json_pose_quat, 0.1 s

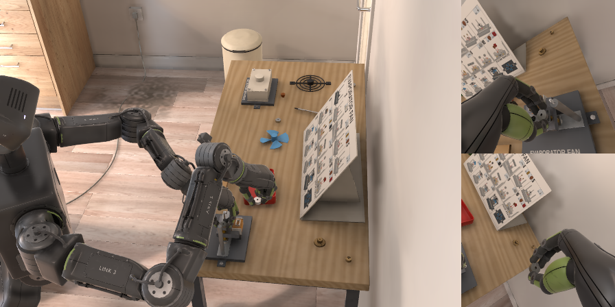R 553 -234 1148, 0 0 -100, 100 8 0, 11, tips 14 35 125, 24 61 125, 6 61 125, -10 43 56, -22 42 51. L 497 -103 956, 0 -1 -100, -98 20 0, 14, tips 14 -32 125, 24 -61 126, 7 -60 126, -10 -40 66, -21 -39 59. Base. Camera 192 -1201 2193, 23 72 -65, 93 -35 -7
{"right": {"position": [0.553, -0.234, 1.148], "rotation": [0.000, 0.676, 0.736, 0.002], "gripper": 0.011, "thumb": [0.014, 0.035, 0.125], "index": [0.024, 0.061, 0.125], "middle": [0.006, 0.061, 0.125], "ring": [-0.010, 0.043, 0.056], "little": [-0.022, 0.042, 0.051]}, "left": {"position": [0.497, -0.103, 0.956], "rotation": [0.002, 0.633, -0.774, 0.003], "gripper": 0.014, "thumb": [0.014, -0.032, 0.125], "index": [0.024, -0.061, 0.126], "middle": [0.007, -0.060, 0.126], "ring": [-0.010, -0.040, 0.066], "little": [-0.021, -0.039, 0.059]}, "base": [0.000, 0.000, 0.000]}

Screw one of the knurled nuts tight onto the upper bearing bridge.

{"right": {"position": [0.554, -0.234, 1.148], "gripper": 0.000, "thumb": [0.015, 0.045, 0.122], "index": [0.022, 0.055, 0.123], "middle": [0.006, 0.056, 0.124], "ring": [-0.010, 0.043, 0.055]}, "left": {"position": [0.497, -0.104, 0.955], "rotation": [0.000, 0.694, -0.720, 0.003], "gripper": 0.000, "thumb": [0.017, -0.044, 0.121], "index": [0.023, -0.056, 0.124], "middle": [0.006, -0.056, 0.123], "ring": [-0.010, -0.040, 0.064], "little": [-0.021, -0.039, 0.057]}}
